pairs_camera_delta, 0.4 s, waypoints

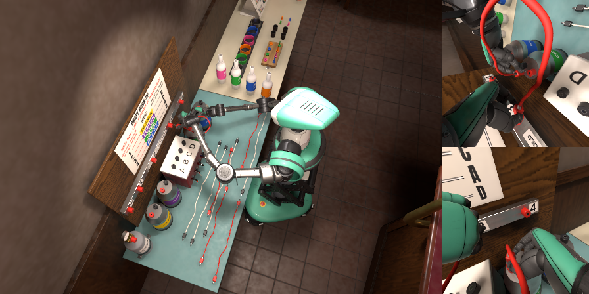R -182 -163 1846, -59 66 47, -53 -75 40, 6, tips 15 31 124, 16 59 125, 6 45 63, -10 43 56, -22 42 51. L -248 -127 1761, -71 34 62, -30 65 -70, 5, tips 15 -33 124, 15 -61 125, 7 -45 63, -10 -43 56, -22 -42 50. Base. Camera 1857, -4 -45 -89

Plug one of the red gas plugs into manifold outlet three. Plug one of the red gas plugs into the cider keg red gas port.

R: position x=-10 y=+11 z=+7 rotation rx=+0.2 ry=+0.2 rz=-0.1 grip=-6 thumb thumb_x=+6 thumb_y=+36 thumb_z=-17 index index_x=+8 index_y=-34 index_z=-19 middle middle_x=+0 middle_y=+0 middle_z=+0 ring ring_x=+0 ring_y=+0 ring_z=+0 little little_x=+1 little_y=-1 little_z=+1 | L: position x=-8 y=+7 z=+11 rotation rx=+0.3 ry=-0.6 rz=+0.3 grip=-5 thumb thumb_x=+5 thumb_y=-36 thumb_z=-18 index index_x=+7 index_y=+34 index_z=-17 middle middle_x=+0 middle_y=+0 middle_z=+0 ring ring_x=+0 ring_y=+0 ring_z=+0 little little_x=+0 little_y=+0 little_z=+0 | base forward=+0 left=+0 turn_left=+0.0
